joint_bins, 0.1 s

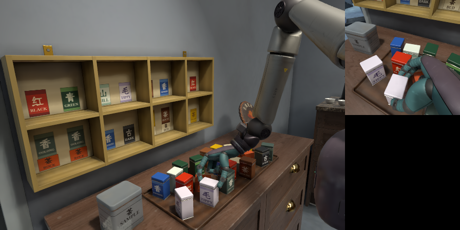R joints 41 62 11 111 88 40 -119, 453 -30 877, -11 58 -81, 98 18 0, 49, tips 15 14 125, 24 78 126, 6 78 126, -10 40 67, -21 39 60. Torso joints 797. Base. Camera 99 472 1241, 70 -68 -22, -70 -71 -4

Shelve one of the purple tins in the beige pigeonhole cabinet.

128 129 128 128 128 128 128 92 128 124 128 128 128 128 128 127 128 128 128 128 128 128 127 128 128 128 128
